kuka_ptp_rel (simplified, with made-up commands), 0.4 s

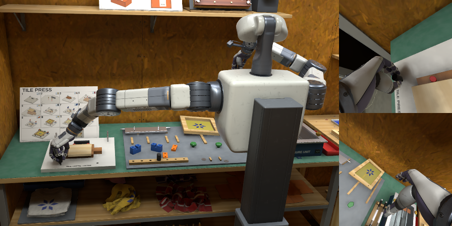R joints 91 33 -67 97 -119 94 -123, 612 -125 405, 0 0 -100, 100 0 0, 96, tips 15 -12 123, 21 106 124, 4 106 125, -13 107 122, -28 104 102. L joints 66 72 -100 54 61 -62 106, 415 775 56, -1 3 -100, 26 -96 -3, 13, tips 15 -31 124, 24 -60 125, 6 -59 125, -10 -43 56, -22 -42 51. Torso joints 822. Base. Camera -1133 538 869, 92 -16 -36, -16 -99 4

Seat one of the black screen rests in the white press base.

R: PTP_REL {A1 0.06, A2 -0.30, A3 -0.11, A4 -0.25, A5 -0.09, A6 0.04, A7 0.02}
L: PTP_REL {A1 -0.94, A2 -0.98, A3 -0.16, A4 -1.28, A5 -0.23, A6 0.78, A7 0.58}
L: GRIP(0.0)
L: SET_thumb({thumb_x -1.0, thumb_y -1.2, thumb_z -1.4})
